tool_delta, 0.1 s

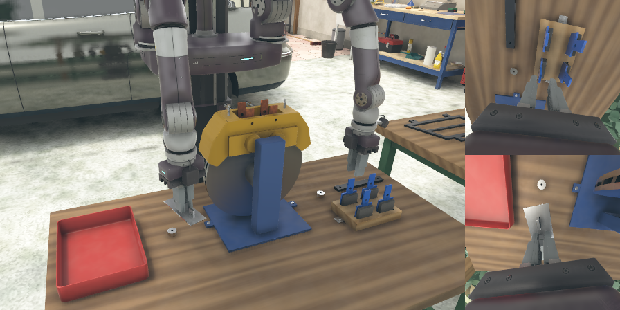R -109 509 726, 0 100 0, 78 0 63, 11. L 374 529 947, 0 100 -1, 37 -1 -93, 24. Base. Camera 1377, 1 46 89, 100 -1 0

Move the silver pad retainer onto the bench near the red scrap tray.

R499492555501499518489 L500500500500500500500 B500500500
